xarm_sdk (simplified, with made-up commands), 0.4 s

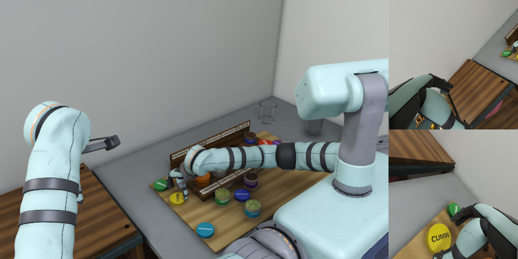R 544 66 51, 0 0 -100, 100 9 0, 63, tips 13 1 104, 18 77 105, 3 77 105. L 374 419 384, 0 0 -100, -100 0 0, 81, tips 13 10 103, 18 -89 104, 3 -90 105. Base. Camera -175 517 810, 69 -50 -52, -60 -80 -2
right.set_servo_cartesian([544.0, 66.0, 51.1, -179.9, 0.1, 95.3])
right.set_gripper_position(668)
right.move_thumb(12.6, 1.2, 104.3)
right.move_index(17.8, 76.9, 105.2)
right.move_middle(3.4, 77.4, 105.0)
left.set_servo_cartesian([373.6, 419.4, 383.7, -179.9, 0.0, -90.1])
left.set_gripper_position(850)
left.move_thumb(12.7, 10.3, 103.3)
left.move_index(17.8, -89.0, 104.3)
left.move_middle(3.5, -89.5, 105.3)
base.move(0.0, 0.0, 0.0)

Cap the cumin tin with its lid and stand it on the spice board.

right.set_servo_cartesian([543.4, 68.0, 41.4, -180.1, 0.0, 95.4])
right.set_gripper_position(667)
right.move_thumb(12.4, 1.5, 104.3)
right.move_index(17.8, 77.6, 105.2)
right.move_middle(3.5, 77.4, 105.0)
left.set_servo_cartesian([373.6, 418.8, 383.9, -180.0, 0.0, -90.1])
